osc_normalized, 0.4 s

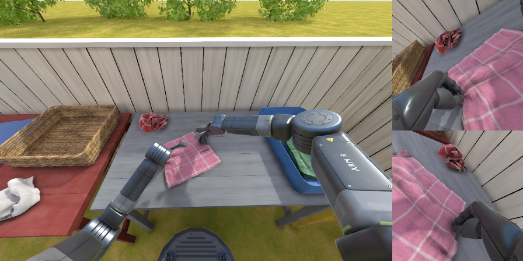R 575 -33 802, -5 -3 -100, 82 56 -6, 0, tips 14 43 125, 22 52 126, 3 49 125, -12 50 121, -28 51 109. L 448 163 802, -4 -3 -100, -87 -50 5, 0, tips 18 -43 125, 23 -55 127, 5 -47 124, -13 -47 122, -28 -49 109. Base. Head 0 43. Camera 96 0 1383, 70 0 -71, 0 -100 0

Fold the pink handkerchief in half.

[-0.017, -0.010, 0.014, 0.000, -0.012, 0.000, 0.39, 0.001, -0.124, 0.004, 0.002, 0.143, 0.004, -0.001, 0.136, 0.014, 0.000, 0.148, 0.007, -0.001, 0.135, 0.001, 0.005, 0.001, 0.027, 0.000, 0.000, 0.000, 1.00, 0.000, 0.000, 0.000, 0.000, 0.000, 0.000, 0.000, 0.000, 0.000, 0.000, 0.000, 0.000, 0.000, 0.000, 0.000, 0.000, 0.000, 0.000, 0.000, 0.000]
